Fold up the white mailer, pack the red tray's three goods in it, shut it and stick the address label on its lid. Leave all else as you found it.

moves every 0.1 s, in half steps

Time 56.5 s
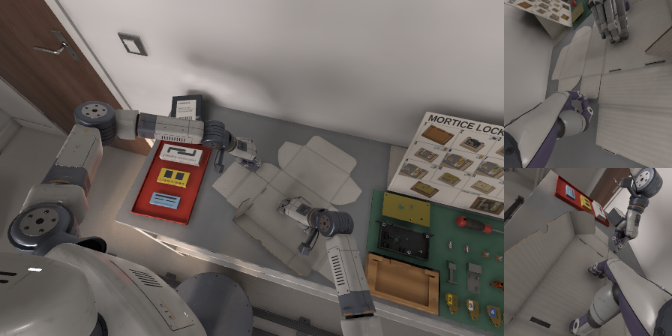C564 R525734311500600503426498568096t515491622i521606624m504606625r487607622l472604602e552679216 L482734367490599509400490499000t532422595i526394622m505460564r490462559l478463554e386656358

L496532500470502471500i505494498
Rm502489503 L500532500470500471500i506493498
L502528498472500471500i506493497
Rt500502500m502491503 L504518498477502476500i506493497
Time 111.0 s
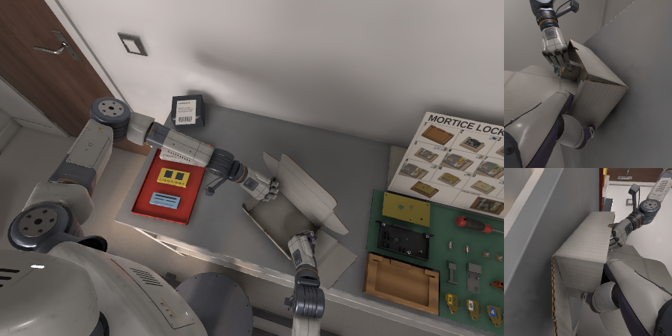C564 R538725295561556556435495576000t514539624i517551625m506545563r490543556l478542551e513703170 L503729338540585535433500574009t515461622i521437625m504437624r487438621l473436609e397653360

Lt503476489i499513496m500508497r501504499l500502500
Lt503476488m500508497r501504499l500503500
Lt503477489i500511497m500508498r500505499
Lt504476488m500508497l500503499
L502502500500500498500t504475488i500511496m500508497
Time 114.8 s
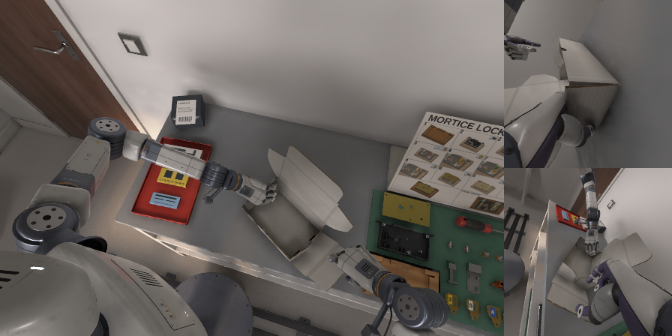C564 R549695268493599508437489577029t515516624i515578625m507543574r490540566l478539560e547679176 L503731337551573546433501574004t516460622i522441624m504441625r488440621l473440609e389667354

R498498502
Lt505474486i498514494r500504499l501502500
hold
R502502502
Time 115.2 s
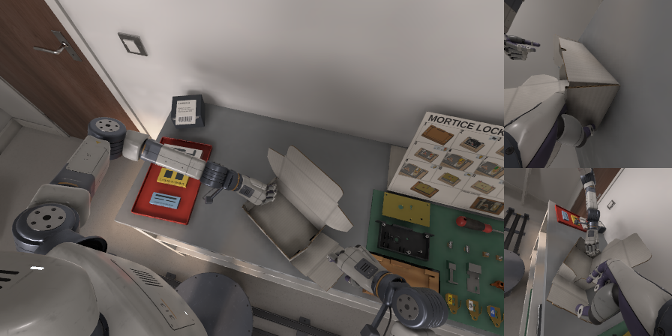C564 R549695268493599508437489577029t515516624i515578625m507543574r490540566l478539560e547679176 L503731337551573545433501574004t516460622i520441624m504441625r488440621l473441609e389667354

hold
Rt500498501i500502501m500500502
Rt500492501i501509502m499501514r500500503l501499501
Rt500483501i503517501m498515536r499503528l501498516
Rt500477499i505523498m498545546r497530552l499512540
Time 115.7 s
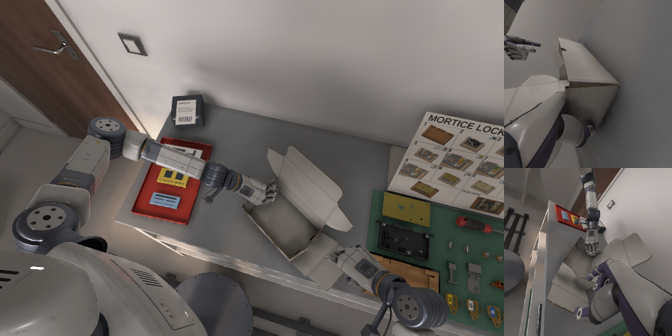C564 R549695268493599508437489577044t515508626i516588627m505545592r490538575l479537564e547679176 L503731337551573545433501574004t516460622i520441624m504441625r488440621l473441609e389667354

Rt500480498i505516498m499553534r497558549l493545545
Ri503510498m500544514r498556525l492565524
Rm500523501r500533504l495547503
Rm500511499r500516498l499523494
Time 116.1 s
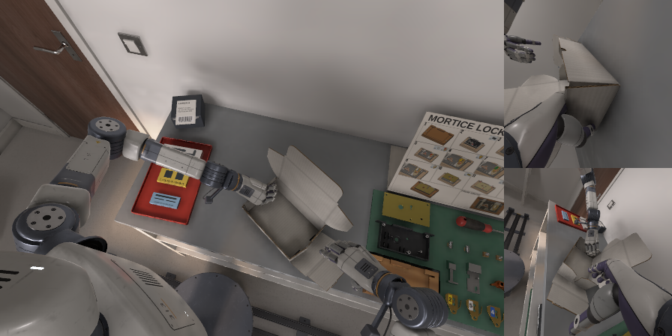C564 R549695268493599508437489577096t515489623i521605624m504602626r487598623l472596606e547679176 L503731337551573545433501574004t516460622i520441624m504441625r488440621l473441609e389667354

Rt501500500i500499500m500502499r500507498
R506504497502500500500t500502501i500498501r500503499l500502499
R513508490504500500500t500504501l500502499
R518512486506500497500t500507502i501500500r500497500l500499501
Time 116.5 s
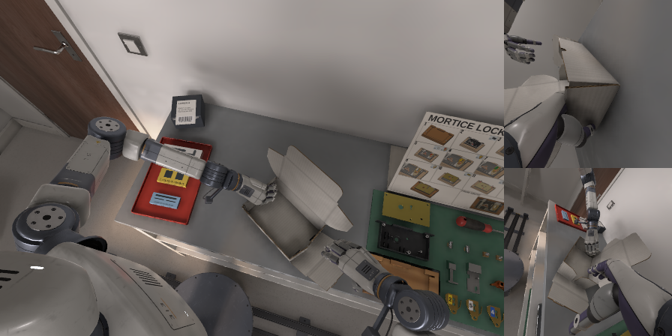C564 R550696267494599510437488577096t515490624i521603625m504604625r487604622l472602603e546679175 L503731337551573545433501574004t516460622i520441624m504441625r488440621l473441609e389667354

R520512486508500497500t500516503i500495502m500496501r500494500l500496502
R523512487508500497500t500503501i500497501m500498501 Lt505474487i500513495r501505498l499502499
R523512487506500497500t500509502i499494502m500496501r500496500l500497502
R520512486506500497500t500497498i500500499m500496500r500496500l500501500
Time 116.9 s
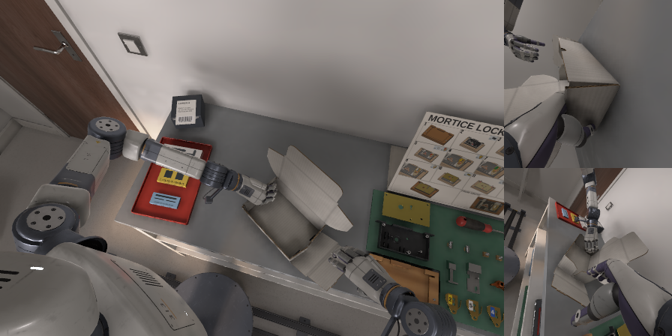C564 R555698264496599515437486576085t515499626i521598627m504601626r487598622l472599605e544679171 L503731337551573545433501574004t516460622i520441624m504441625r488441621l472441609e389667354

R518512486508500497500i500500499m500495500r500496500l500499501
R519512488508500497500t500497498i500500499r500496500l501496502
R521512488508500499500t500500499i500496499m500496499r500496500
R520512486506502499500t500504500m500496500r500496500l500495502
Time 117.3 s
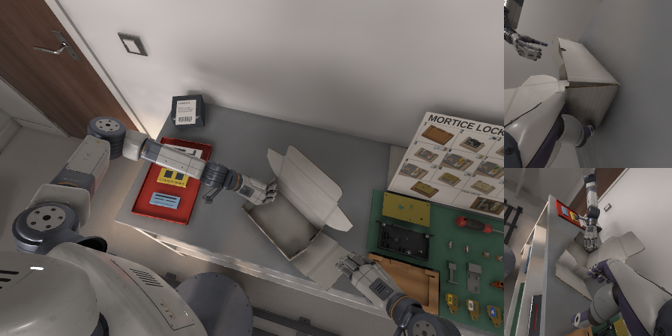C564 R559701261497598521437482575081t515499625i521596626m504596626r487593622l473595607e542680167 L503731337551573545433501574004t516460622i520441624m504441625r488441621l472441609e389667354

R518512486506502497500t500504500i500496500m500495500r500496500l500496502
R519514488508500497500t500504500i500495500m500495500r500495500l500496501
R519518490508500499500t500504500i500494500m500495500r500495500l500496501 Lm500507497r500504498l501501500
R514528496510498499500t500504500m500495500r500495500l500496500
